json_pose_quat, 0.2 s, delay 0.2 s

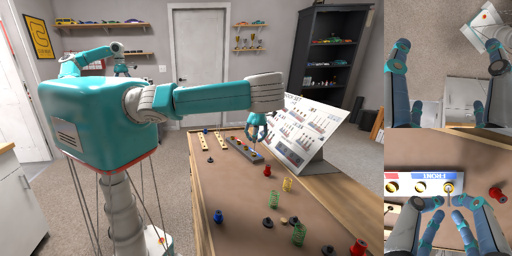R 401 -508 977, 0 0 -100, -99 -12 0, 20, tips 0 -17 123, 16 0 123, 0 16 123, -16 0 124. L 368 328 1179, -1 0 -100, 0 -100 0, 126, tips 0 73 123, 73 0 123, 0 -73 123, -73 0 123. Base. Camera -344 -677 1327, 77 52 -37, 55 -83 -4
{"right": {"position": [0.401, -0.508, 0.977], "rotation": [0.002, 0.747, -0.665, 0.001], "gripper": 0.020, "thumb": [0.000, -0.017, 0.123], "index": [0.016, 0.000, 0.123], "middle": [0.000, 0.016, 0.123], "ring": [-0.016, 0.000, 0.124]}, "left": {"position": [0.368, 0.328, 1.179], "rotation": [0.001, 1.000, 0.000, -0.006], "gripper": 0.126, "thumb": [0.000, 0.073, 0.123], "index": [0.073, 0.000, 0.123], "middle": [0.000, -0.073, 0.123], "ring": [-0.073, 0.000, 0.123]}, "base": [0.000, 0.000, 0.000]}

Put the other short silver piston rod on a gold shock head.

{"right": {"position": [0.436, -0.453, 1.016], "rotation": [0.001, 0.731, -0.682, 0.001], "index": [0.017, 0.000, 0.123], "middle": [0.000, 0.017, 0.123], "ring": [-0.017, 0.000, 0.124]}}
